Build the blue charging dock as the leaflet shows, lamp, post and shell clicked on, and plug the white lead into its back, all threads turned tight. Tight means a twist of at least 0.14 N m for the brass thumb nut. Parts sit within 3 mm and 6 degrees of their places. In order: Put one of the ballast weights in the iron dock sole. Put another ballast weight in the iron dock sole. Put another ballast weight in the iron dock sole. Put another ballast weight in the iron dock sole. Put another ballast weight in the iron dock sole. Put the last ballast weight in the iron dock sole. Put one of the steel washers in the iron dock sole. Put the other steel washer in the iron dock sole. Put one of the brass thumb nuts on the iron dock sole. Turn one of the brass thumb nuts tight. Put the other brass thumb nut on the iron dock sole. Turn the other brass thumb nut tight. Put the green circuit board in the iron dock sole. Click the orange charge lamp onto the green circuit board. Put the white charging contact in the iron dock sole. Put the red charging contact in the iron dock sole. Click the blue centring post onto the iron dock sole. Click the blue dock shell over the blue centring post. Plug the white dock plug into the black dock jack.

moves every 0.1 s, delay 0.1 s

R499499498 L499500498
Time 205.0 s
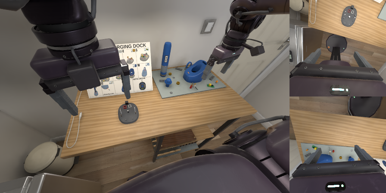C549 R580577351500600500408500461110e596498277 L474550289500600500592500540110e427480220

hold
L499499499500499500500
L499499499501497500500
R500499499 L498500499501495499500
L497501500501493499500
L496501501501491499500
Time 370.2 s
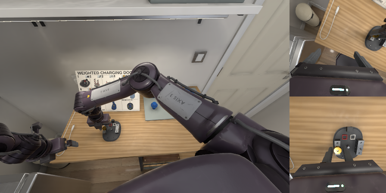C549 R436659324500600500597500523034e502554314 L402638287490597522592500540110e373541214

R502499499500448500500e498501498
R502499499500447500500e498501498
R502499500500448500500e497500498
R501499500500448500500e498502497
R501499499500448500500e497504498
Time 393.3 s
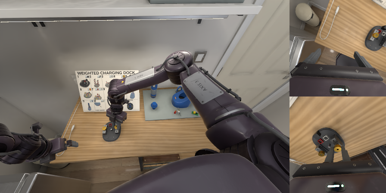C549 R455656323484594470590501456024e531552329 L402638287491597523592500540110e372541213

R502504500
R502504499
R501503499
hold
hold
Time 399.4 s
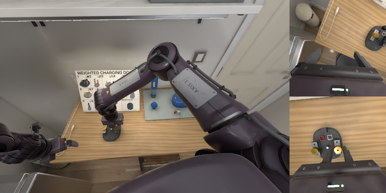C549 R455658324500600500599500514034e516543323 L402638287491597523592500540110e372541213

R502500500500447501500e500501500
R502500499500446500500e501504501
R501499500501446500500e499503500
R501499499501446500500e498500499
R501499499500447500500e498501499
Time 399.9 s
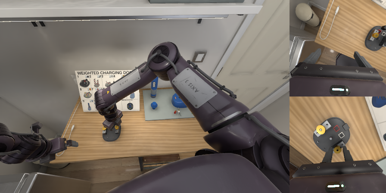C549 R456658325499600501539500592034e517543323 L402637287490597523592500540110e372541213

R501499499500447500500e499503500
R501499500500447500500e497502499
R502500500500447500500e496500498
R502500499500446500500e498502499
R501499499501446500500e499503500
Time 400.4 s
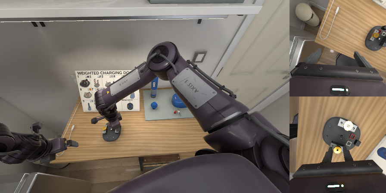C549 R456658325500600500441500581034e516543323 L402638287490597522592500540110e372541214

R501499499501447500500e496500498
R502499499500447500500
R502499499500447500500
R501499500500450500500
R501499499500469500500
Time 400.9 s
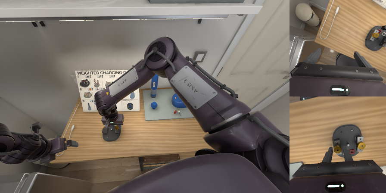C549 R455658324499600500400499492034e514539321 L402638287490597522592500540110e372541213

R502499499500490500500
hold
R502499500500500500467
hold
hold
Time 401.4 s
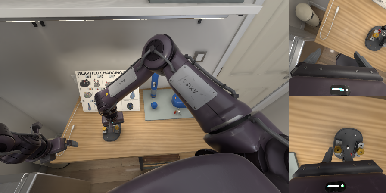C549 R456658324500600500403500474034e512537320 L402638287490597522592500540110e372541213

hold
hold
hold
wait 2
R501500499500523500500
R501500499500546500500
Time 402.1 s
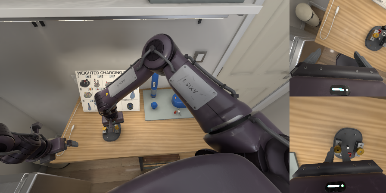C549 R456658325500600500402500479024e513537320 L402638287490597523592500540110e372541214

R501500499500553500500
R501500499500554501500
R501500499500554501500
R501500499499553501500
R501500499500553501500
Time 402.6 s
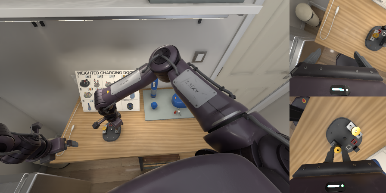C549 R456658324500600501431499572024e518545324 L402638287491597523592500540110e372541213

R501500499500554501500
R501500499500554501500
R501500499500553501500
R501500499500553501500
R501500499500554501500
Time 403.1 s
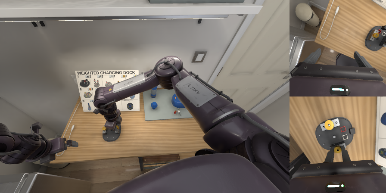C549 R456658324500600501526500597024e522555326 L402638287491597523592500540110e372541213

R501500499499554501500
R501500499499553501500
R501500499500553501500e502512499
R501500499500554501500e499506499
R501500499499553501500e498504499
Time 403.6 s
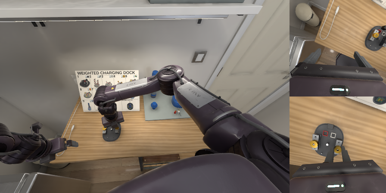C549 R456658324500600501596500527024e525563326 L402638287491597523592500540110e372541213

R501500499499553501500e499498500
R501500499500553501500
R501500499500553500500e500501499
R501500499500554501500e498501499
R501500499500554501500e499500500
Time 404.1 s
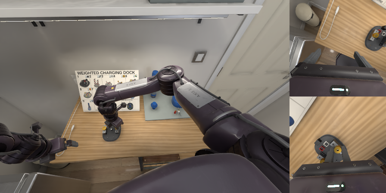C549 R455658324500600500573500432024e525564326 L402638287490597523592500540110e372541213

R501500499500554501500e499503499
R501500499500553501500e498503499
R501500499500553501500e499498500
R501500499500553501500e500499500
R501500499500553501500e498500499
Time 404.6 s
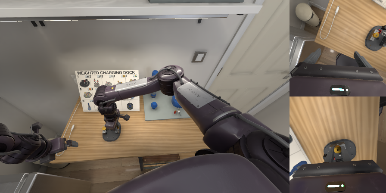C549 R455658325500600501480501402024e525563326 L402637287490597522592500540110e372541213

R501500499499550501510
R501500499500531501500e499505499
R501500499500511500500
hold
hold
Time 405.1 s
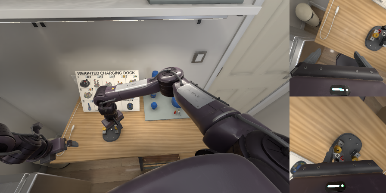C549 R455659324500600500428500430034e525565326 L402638287490597522592500540110e372541214

R502499500
hold
hold
hold
hold
R501499499500477500500
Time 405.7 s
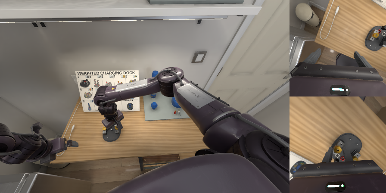C549 R456659325500600500429500430034e525565326 L402638287490597523592500540110e372541214

R501499499500454500500
R501499499500447500500e495484500
R502499499500447500500
R502499499500447500500
R501499500500447500500e492484497
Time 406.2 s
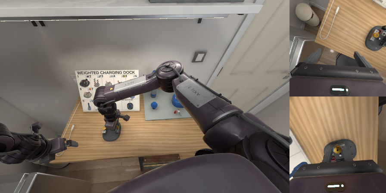C549 R456658324500600500496500400034e523559326 L402637286490597522592500540110e372541213

R501499500501447500500
R501499499501447501500
R502500499500446500500
R502499500500446500500e490483495
R501499499500447500500
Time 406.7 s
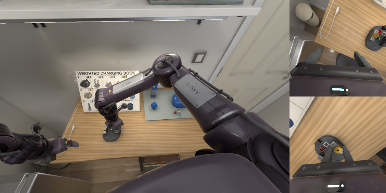C549 R456659324500600500584500445034e520552325 L402639287490597522592500540110e372541214

R501498499500447500500
R502499499500447500500e494491496
R502500500501447500500e497498498
R502499500501447500500e498500499
R502499500500447500500e498500499
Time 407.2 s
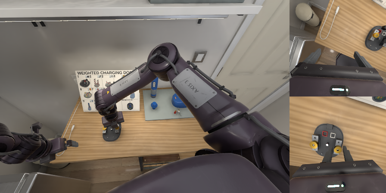C549 R456658325500600500590500544034e517544323 L402638287490597522592500540110e372541214

R501500499500447500500e498500499
R501499499500447500500e499503500
R501499499500446500500e500500500
R502500499500446500500e498500499
R501499499500447500500e498501499
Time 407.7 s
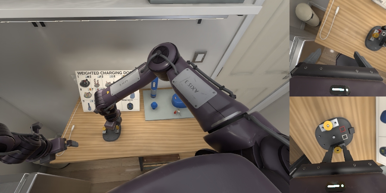C549 R456658325500600500509500600034e516543323 L402638287490597523592500540110e372541213

R501499500500447500500e499503500
R501499500500446500500e498500499
R501499500500447500500e498500499
R502500499501447500500
R502499499501447500500
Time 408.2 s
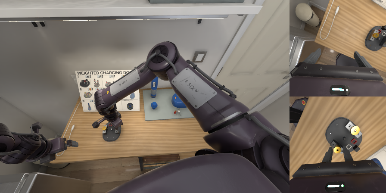C549 R455658325500600500420500559034e516543323 L402638287490597522592500540110e372541213

R501499499500446500500
R501499499500450500500
R502499499500470500500
R502499500500490500500
hold
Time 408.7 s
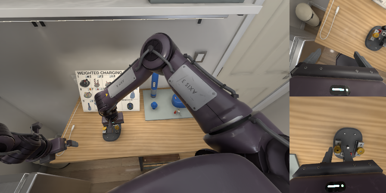C549 R456658324500600500403500476034e512536319 L402638287491597523592500540110e373541214

R501499500500501500467
hold
hold
hold
hold
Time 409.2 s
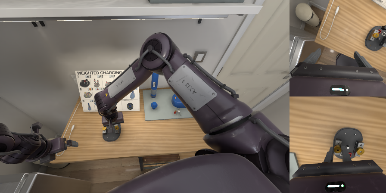C549 R456658325500600500403500475024e511536319 L402638287490597522592500540110e372541213

hold
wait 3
R501500499500523500500
R501500499500545501500
R501500499500553501500
R501500499500554501500
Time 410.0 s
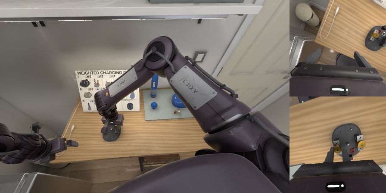C549 R456658325500600501402500519024e513539320 L402638287490597523592500540110e372541213

R501500499500553501500
R501500499500553501500
R501500499500554501500
R501500499500554501500
R501500499500553501500
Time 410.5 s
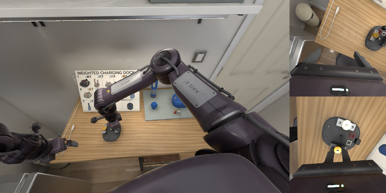C549 R456658324500600500466500594024e519548324 L402638287491597523592500540110e372541213

R501500499500553501500
R501500499500553501500
R501500499500553501500
R501500499500553501500
R501500499500553501500e503513500
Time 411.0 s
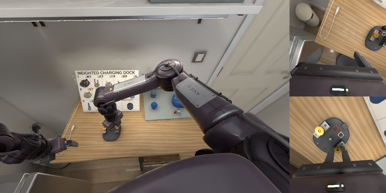C549 R456658324500600500562500578024e523558326 L402638287491597523592500540110e372541213

R501500499500554501500
R501500499500554501500
R501500500500553501500e499507499
R501500500500553501500
R501500499500553501500e500500500
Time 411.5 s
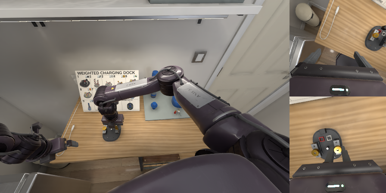C549 R456658324500600500599500487024e525564326 L402638287491597523592500540110e372541213

R501500499500554501500e499498500
R501500499500553501500e500498500
R501500499500553501500
R502500499500553501500e498503499
R502500499500554501500e499496500
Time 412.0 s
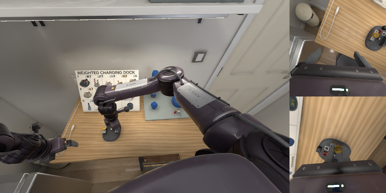C549 R455658324500600500540500408024e525565326 L402637287490597522592500540110e372541213

R502500499500553501500e499499500
R502500499500553500500e499503499
R502500499499554500500e499503499
R502500499499550501510e498504499
R502500499500530500500
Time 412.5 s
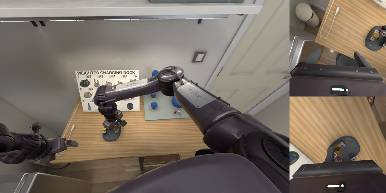C549 R456658325500600500443500418024e525564326 L402638287490597523592500540110e372541213

R502500499500510500500
hold
hold
hold
R501498500
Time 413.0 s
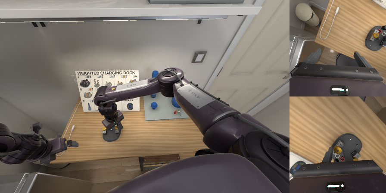C549 R456659324500600500429500429034e525566326 L402638287490597523592500540110e372541214

hold
hold
hold
R501500499500478500500
R501500499500456500500e495487500
R501499499500448500500
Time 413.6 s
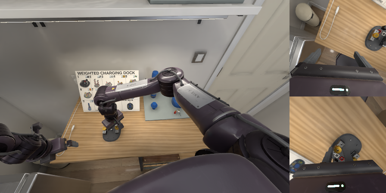C549 R455659324500600500440500420034e525565326 L402638287490597523592500540110e372541213

R502498499500447500500
R502499499500448500500
R502500500500448500500e493485498
R501499500500448500500
R501499499501448500500
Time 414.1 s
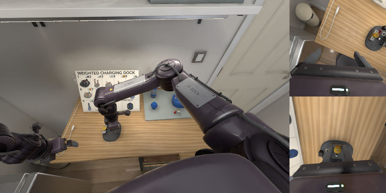C549 R456659324500600500535500406034e522556326 L402638287490597522592500540110e372541213

R501499499501448501500e492484496
R502499500500448500500
R502499500500448500500
R501499499500448500500e490484494
R501499499500448500500e492488495
